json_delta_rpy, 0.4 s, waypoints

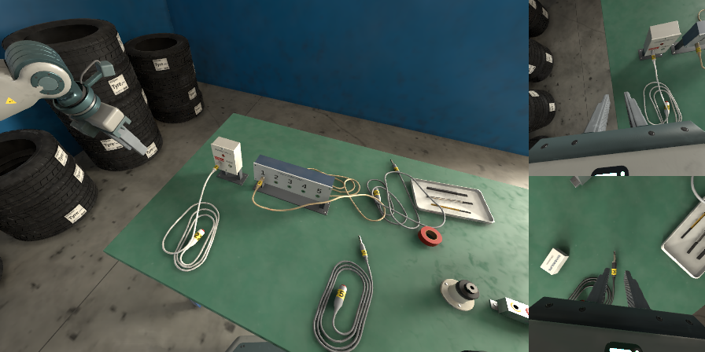R 400 -859 56, -5 17 -98, 96 29 0, 34. L 609 335 245, 33 -9 -94, -43 -90 -7, 34. Base. Camera 133 -4 653, 66 -2 -75, -3 -100 0

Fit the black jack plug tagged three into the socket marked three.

{"right": {"position": {"x": -7.2, "y": 0.8, "z": -25.8}, "rotation": {"roll": 0.1, "pitch": 0.0, "yaw": 4.9}}, "left": {"position": {"x": -0.1, "y": 0.6, "z": -0.1}, "rotation": {"roll": -0.1, "pitch": 0.0, "yaw": 0.0}}, "base": {"forward": -0.1, "left": 0.0, "turn_left": 0.0}}
